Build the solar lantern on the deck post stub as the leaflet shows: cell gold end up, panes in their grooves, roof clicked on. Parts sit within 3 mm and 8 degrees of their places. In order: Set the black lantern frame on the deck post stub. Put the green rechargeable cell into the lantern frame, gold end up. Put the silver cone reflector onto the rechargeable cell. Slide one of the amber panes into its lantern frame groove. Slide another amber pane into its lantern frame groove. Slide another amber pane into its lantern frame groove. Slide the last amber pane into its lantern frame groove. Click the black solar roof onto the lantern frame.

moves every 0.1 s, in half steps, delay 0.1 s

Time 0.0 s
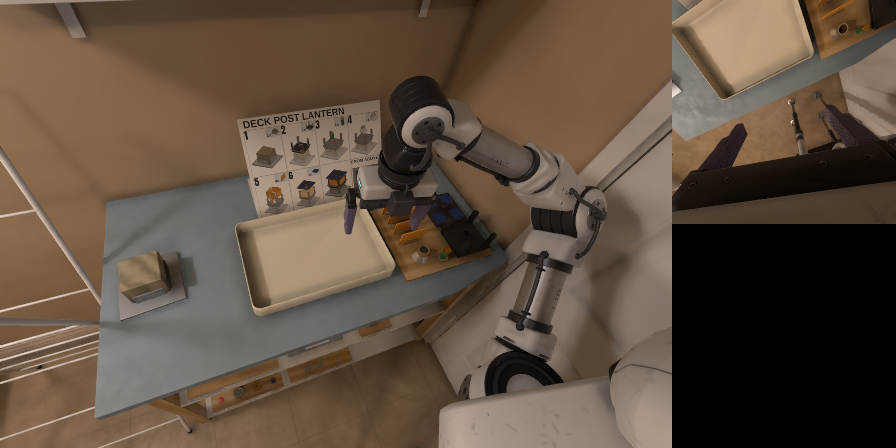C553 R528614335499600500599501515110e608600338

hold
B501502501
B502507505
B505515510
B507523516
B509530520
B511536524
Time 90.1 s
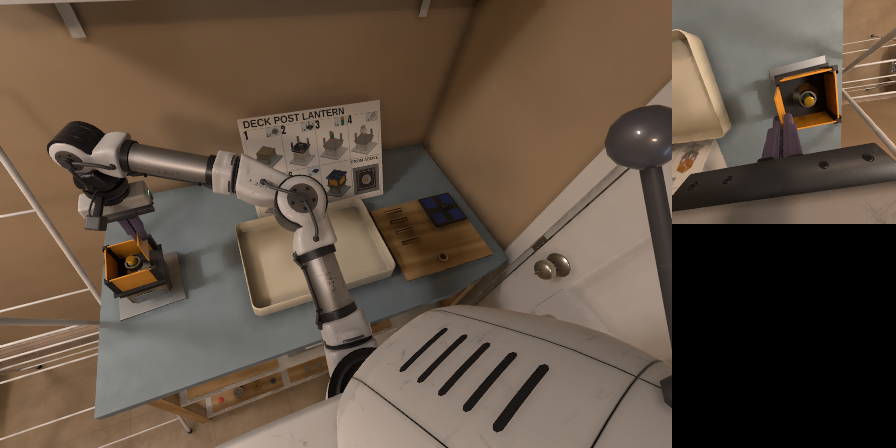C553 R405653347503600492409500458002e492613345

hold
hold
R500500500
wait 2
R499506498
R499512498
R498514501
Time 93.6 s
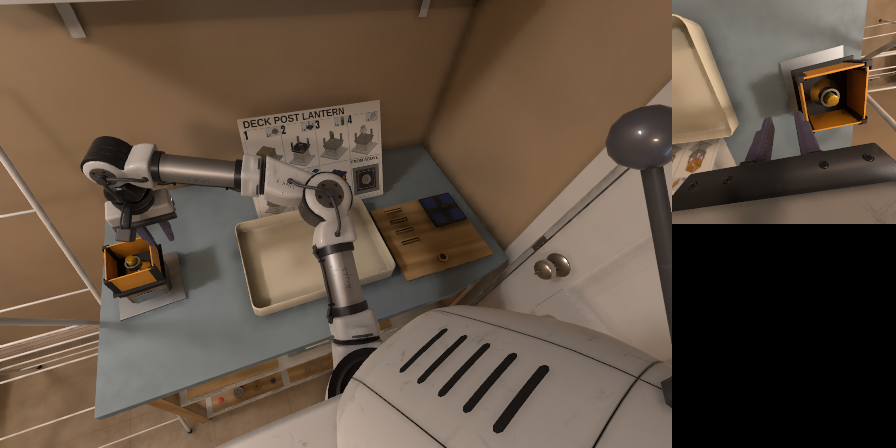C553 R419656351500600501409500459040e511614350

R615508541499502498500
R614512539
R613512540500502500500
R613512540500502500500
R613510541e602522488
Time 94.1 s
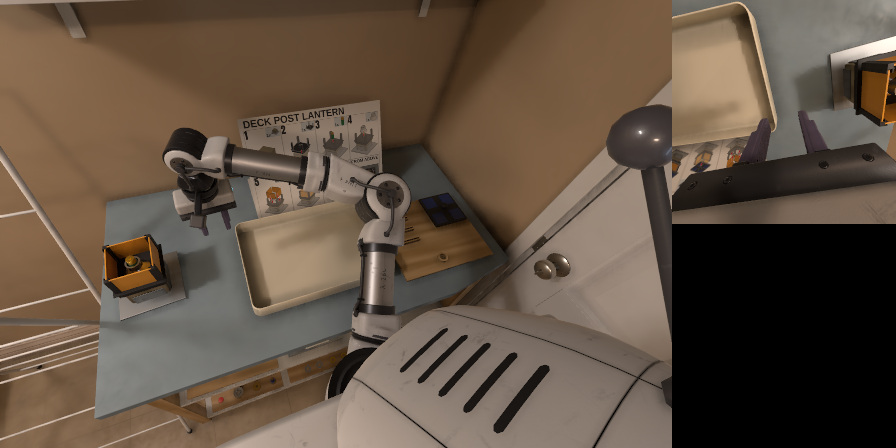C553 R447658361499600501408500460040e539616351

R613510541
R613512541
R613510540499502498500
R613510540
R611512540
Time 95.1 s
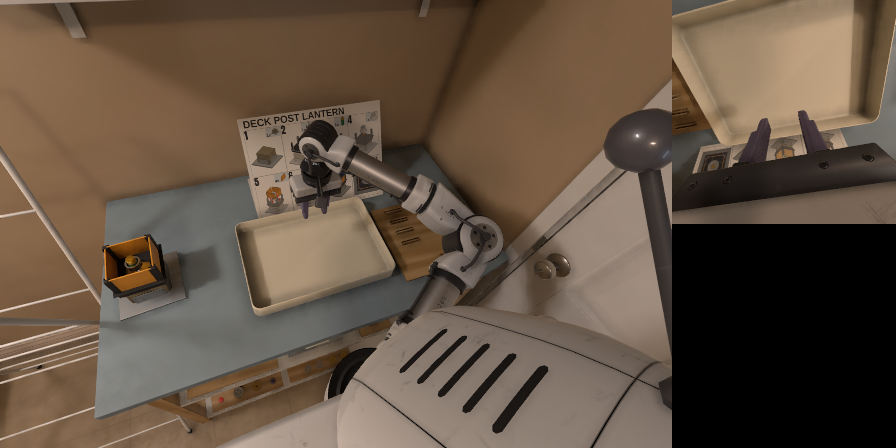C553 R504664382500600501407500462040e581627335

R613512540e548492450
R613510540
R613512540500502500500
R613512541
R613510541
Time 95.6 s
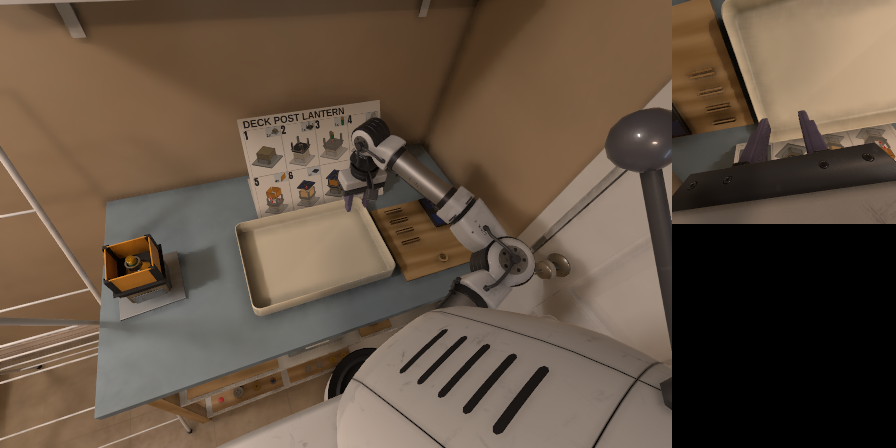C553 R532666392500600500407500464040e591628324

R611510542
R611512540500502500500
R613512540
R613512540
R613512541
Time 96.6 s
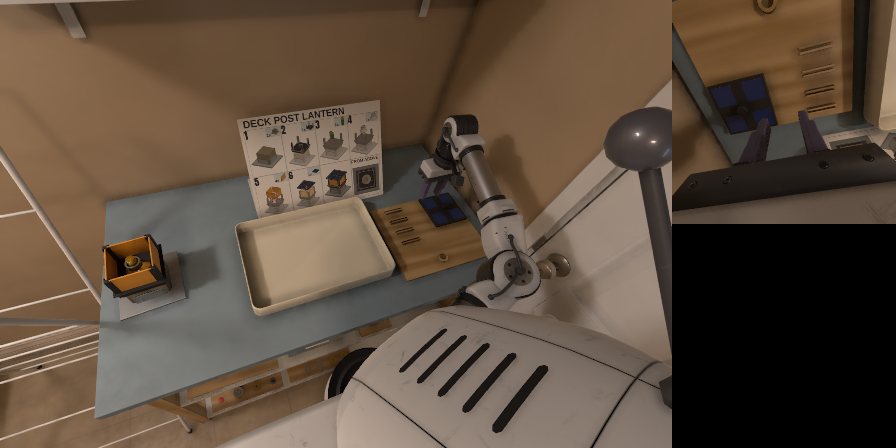C553 R588672412499600500406499466040e593634325

R579528530
R553542521
R526550514
R509546507
R501530504
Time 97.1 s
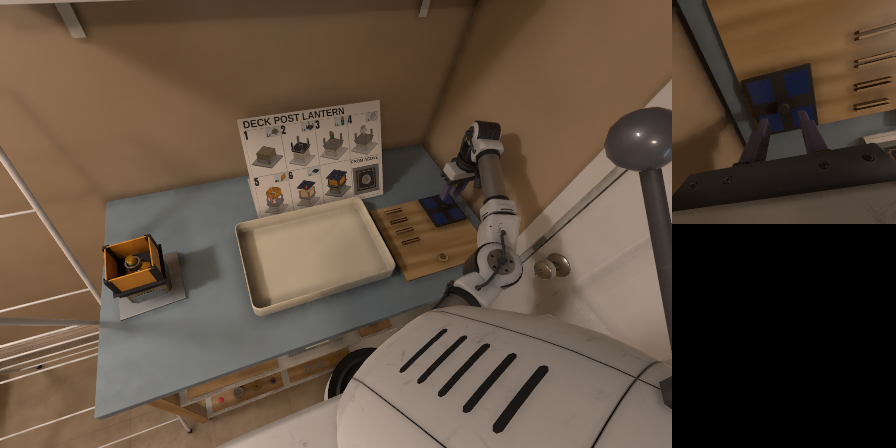C553 R603682418500600500406500466040e590639329

R500514500
hold
hold
hold
R497522499
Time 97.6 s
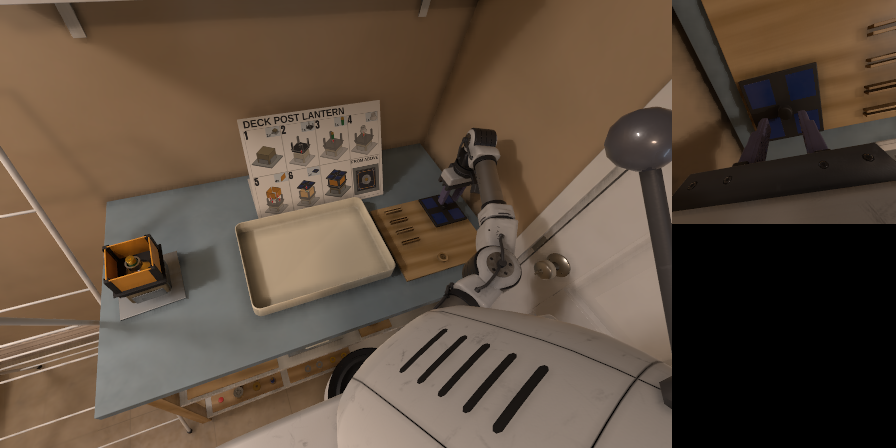C553 R604684418500600500406500466040e591640329

R497544497
R497550497498500501500
R497536499
hold
R500506500
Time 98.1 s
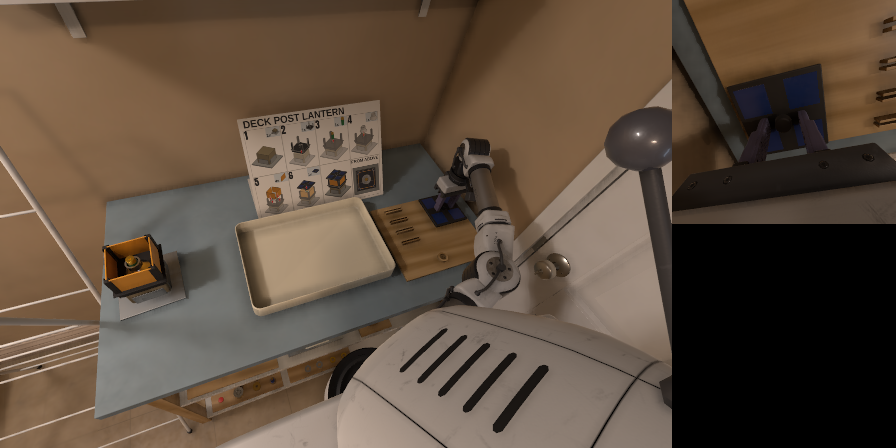C553 R603693418500600500406500466040e592644328

hold
R500500500500500500460
R500500500
hold
hold
hold
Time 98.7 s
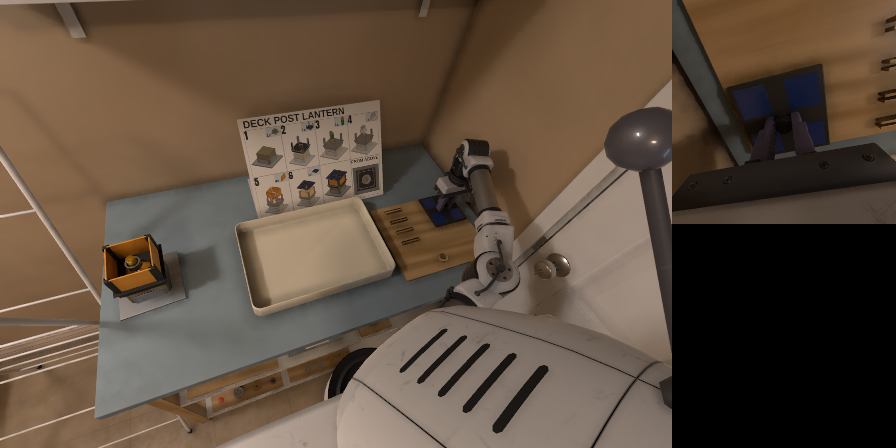C553 R603693417500600500406500466021e592644328

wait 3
R497474499
R490446495
R460430485
R426436472
R402452466
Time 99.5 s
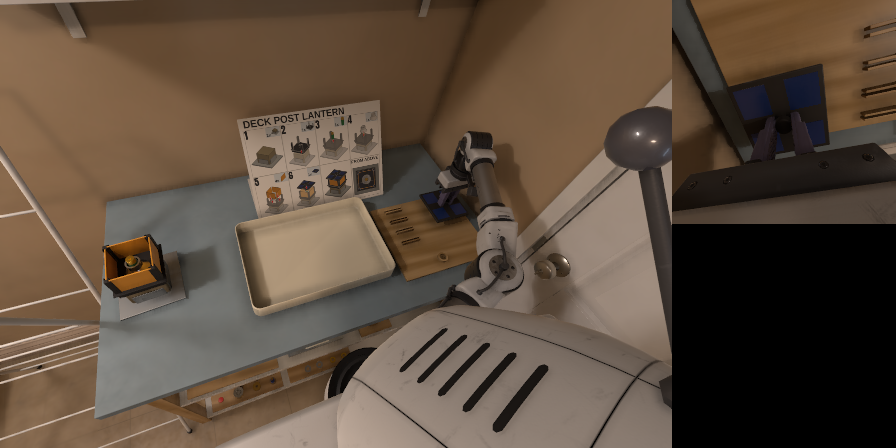C553 R598684416500600500406500466021e594638325

R392464461
R389476460501498502500e515494477
R387478459
R389482458
R387480459e495472498
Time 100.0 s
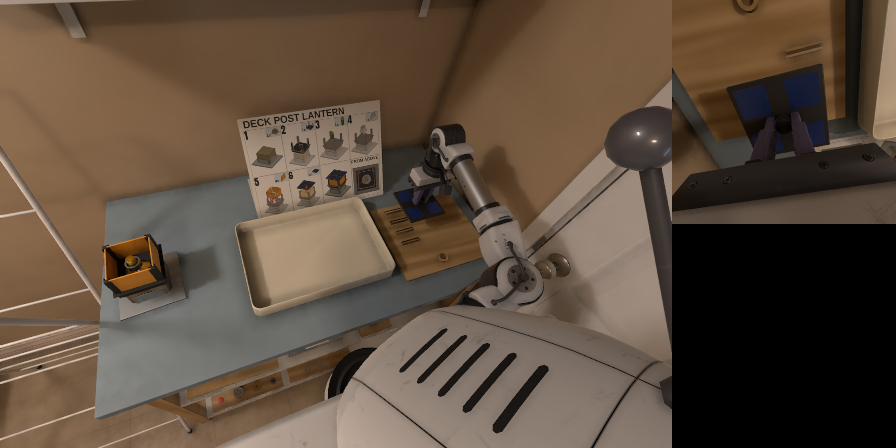C553 R571676406500600501406500465021e597635320

R387482459498498501500e487458500
R387482459e483458506
R385482459
R386480461
R387480460
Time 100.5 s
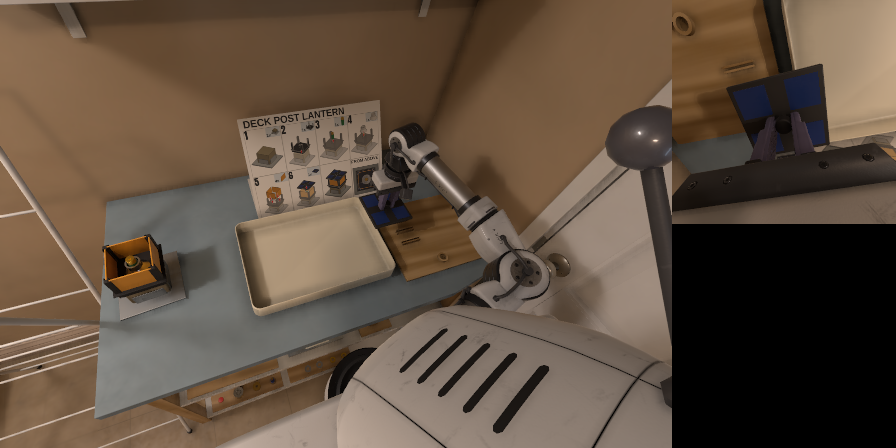C553 R543671396500600500407500464021e593627322

R387480460500498500500
R389482460
R387480460e461490538
R387480460e456498544
R387482460501498502500e449490542
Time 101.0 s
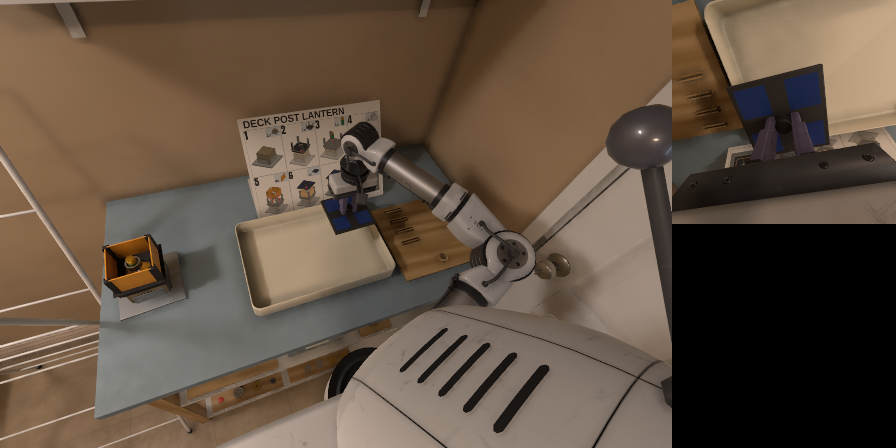C553 R515667386500600500407500464021e583623330

R389482460
R389480460500498500500
R390480462
R390482462
R389482460e423484539
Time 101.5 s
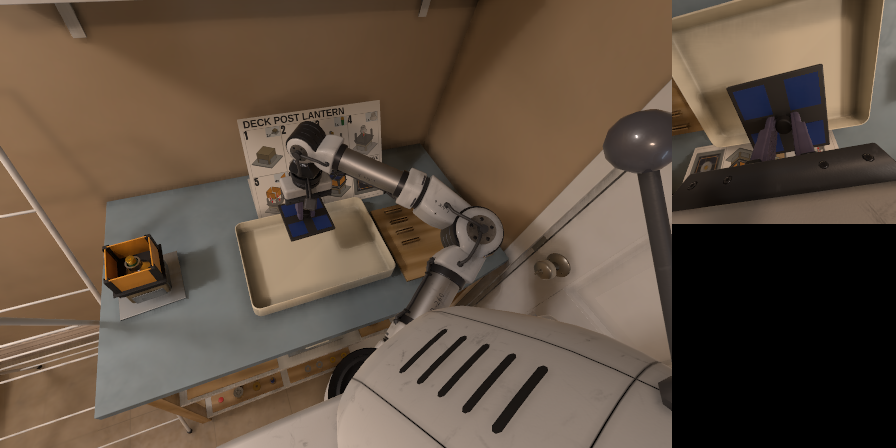C553 R487662376500600500407500462021e567616340

R387480460501498502500e417494541
R387480460e411492537
R390482462e407490530
R389482460e400506535
R389482460500498500500e396510530
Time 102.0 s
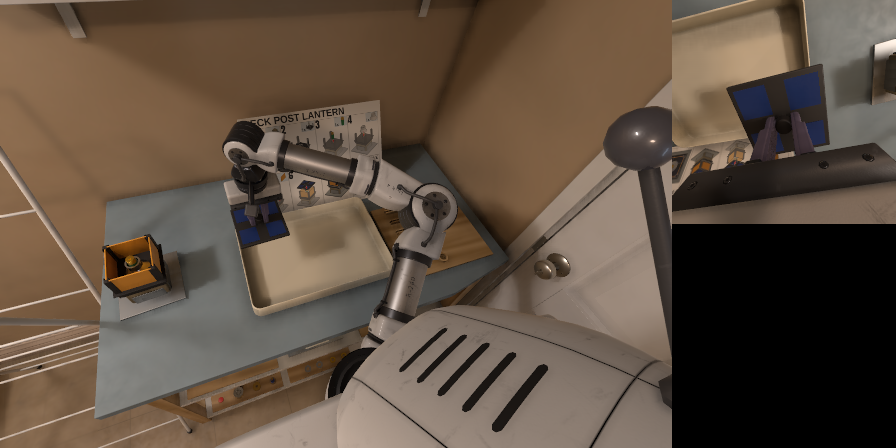C553 R459657366500600500408500462021e545615349

R387482460e394498518
R388482462e393486505
R387480460e392484497
R387480460501498502500e390488491
R389480460
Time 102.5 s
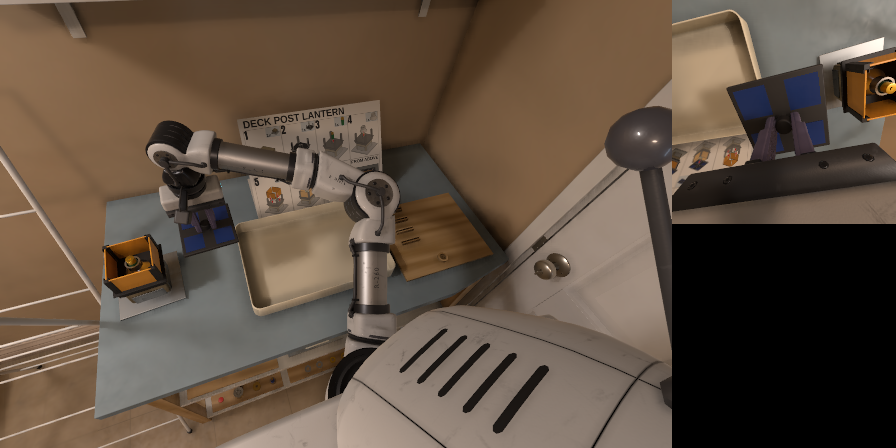C553 R431653356500600500408500461021e517613350

R389482460
R389484460
R390488462502498499500
R402498466
R419512472
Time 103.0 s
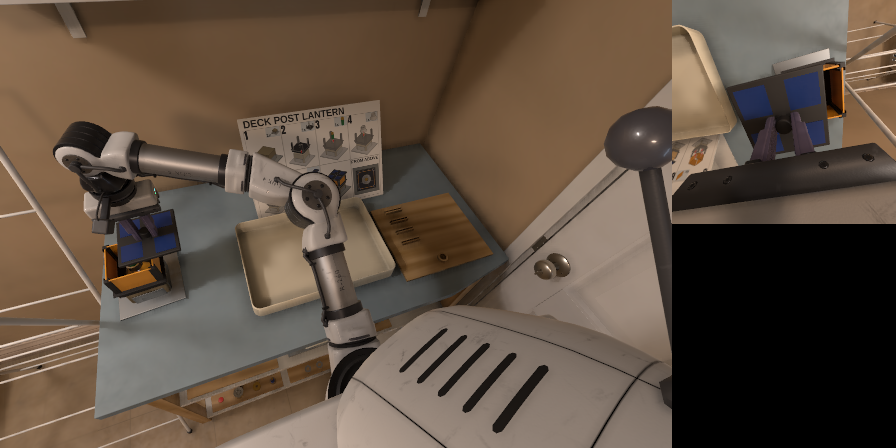C553 R404649346501600500409500459021e489612343

R451534484501500502500
R476550494
R494544500
R500528500
R500512500
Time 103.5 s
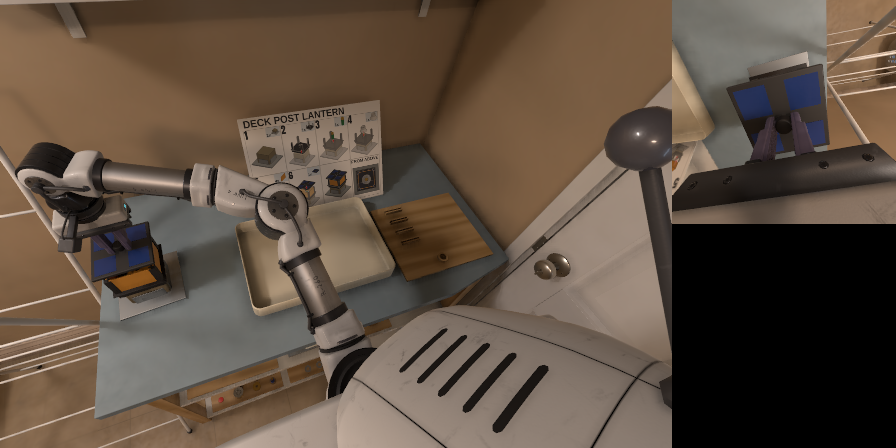C553 R395658343500600500409500459021e484617342

hold
hold
hold
hold
R504502499
R505504496
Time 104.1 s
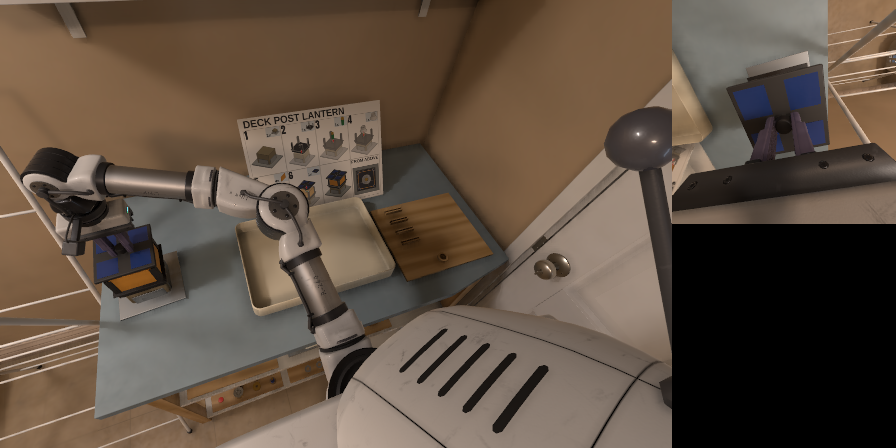C553 R395659342500600501409500459021e484617343

R503508497
R501510497
R499512498
R500512500
R500516500
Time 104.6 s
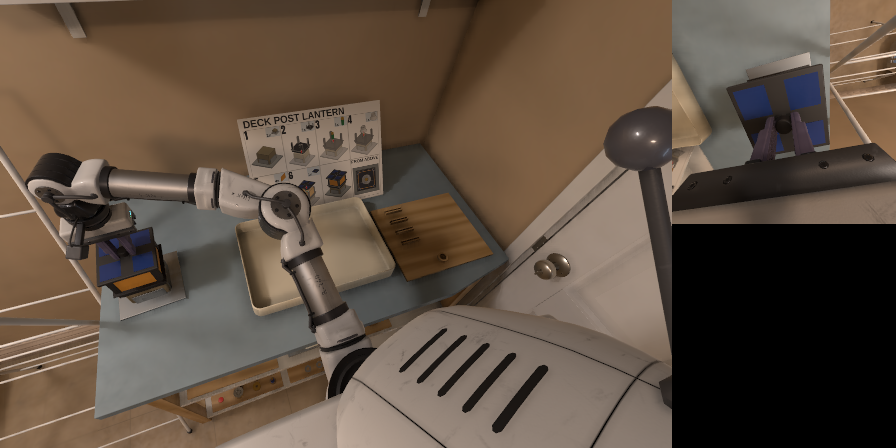C553 R395661342500600500409500459021e485618343

R500520500498500501500
R500528500
R500536500
R500536500
R500530500
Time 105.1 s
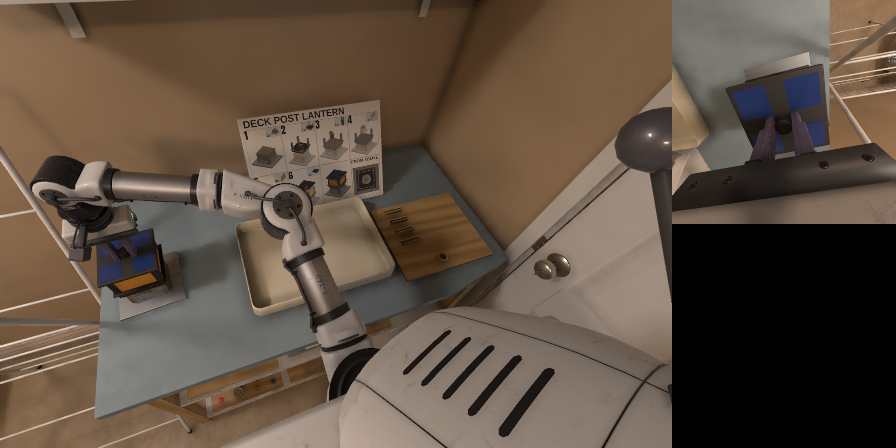C553 R395662342499600500409499459021e485619344

R500516500
R500500500
R500488500
R500480500
R500480500
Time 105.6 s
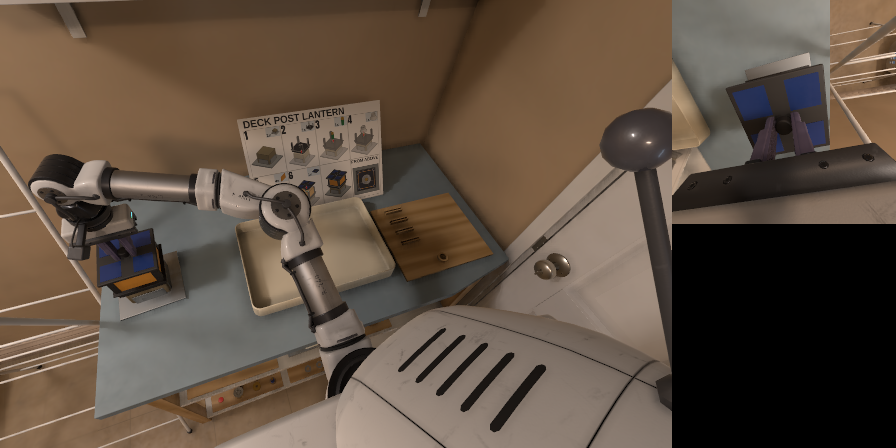C553 R395661342500600499409500459021e485618343

hold
hold
hold
R502504499
R502512499
R500514500
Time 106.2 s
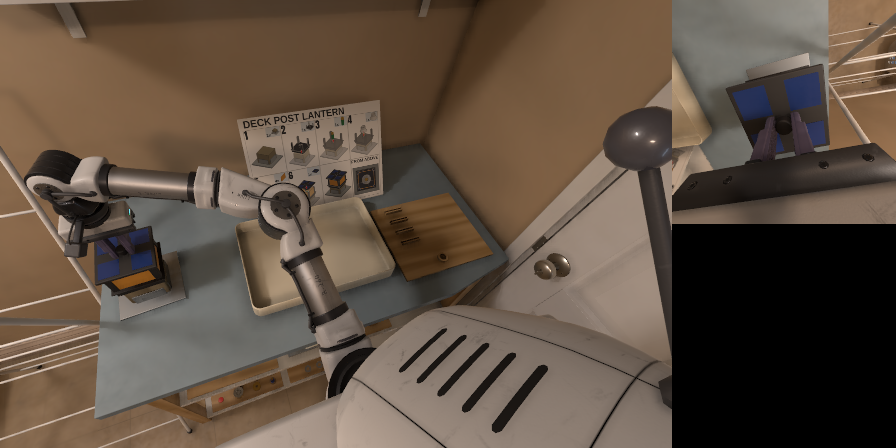C553 R395660342500600500409500459021e485618343

R500510500
hold
hold
R500500500
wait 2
R500502500499500498519
hold
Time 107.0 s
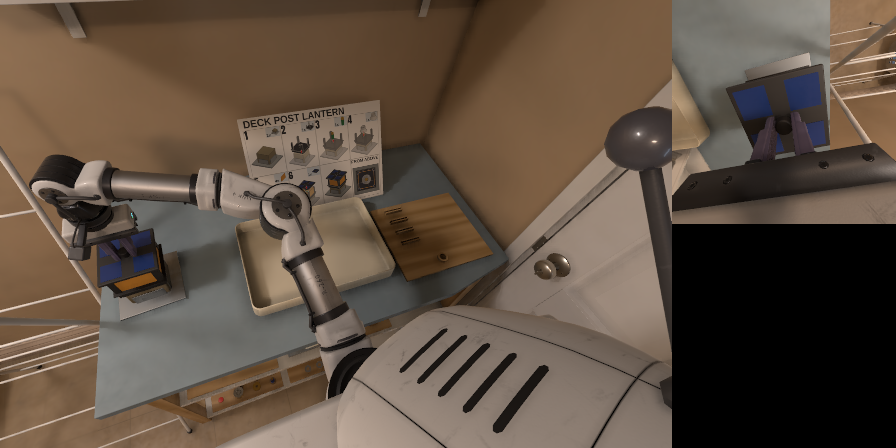C553 R395662342500600499409499459021e485619344

hold
hold
hold
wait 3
R497476499
R499448496
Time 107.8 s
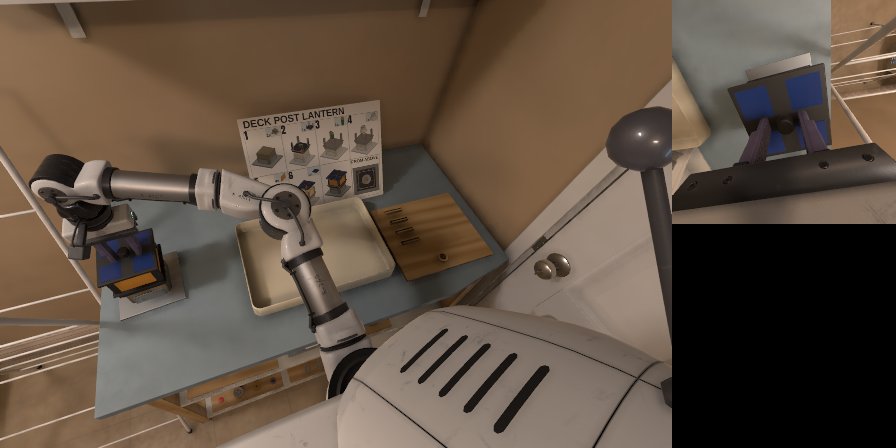C553 R395662342500600499409500460040e485618343

R503416486
R511406472
R521410447
R528428430502500499500
R526450433
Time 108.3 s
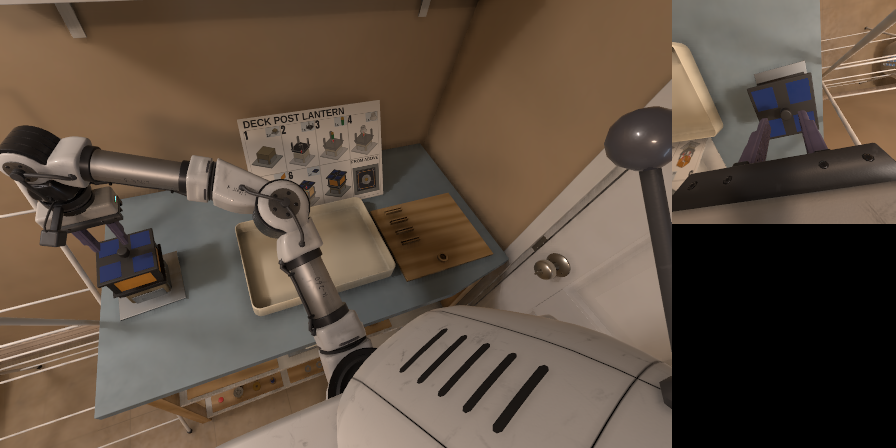C553 R398642334500600499409500459040e486608338

R521468447e508490497
R510484471e501504504
hold
hold
hold
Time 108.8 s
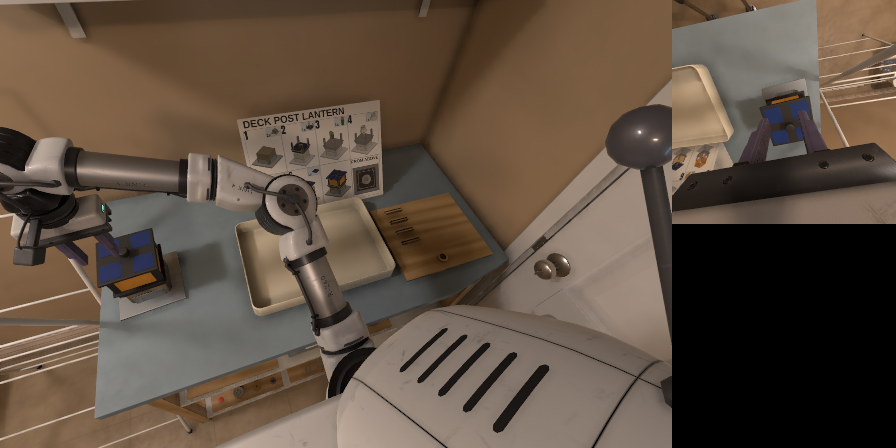C553 R401636325500600500409500459040e486607338

hold
hold
hold
hold
hold
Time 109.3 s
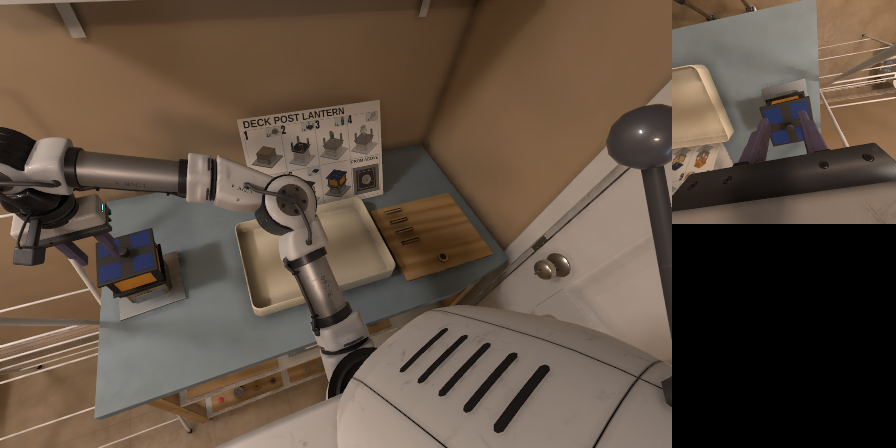C553 R401636325500600500409500459040e486607338

hold
hold
hold
hold
hold
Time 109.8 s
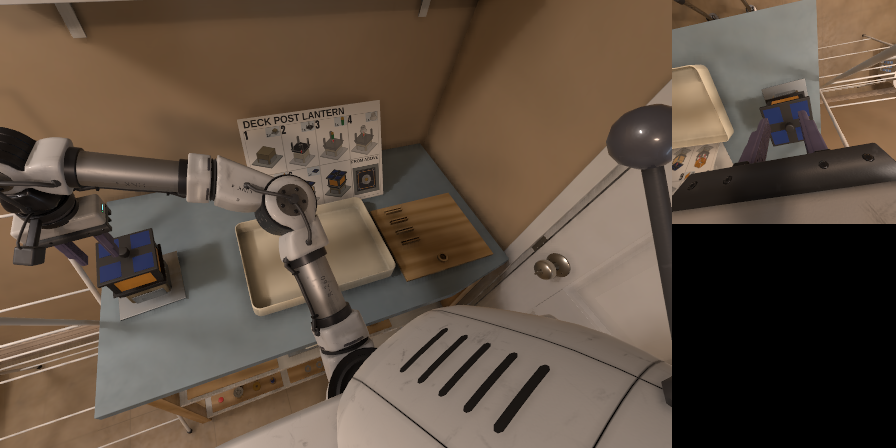C553 R401636325500600500409500459040e486607338

done
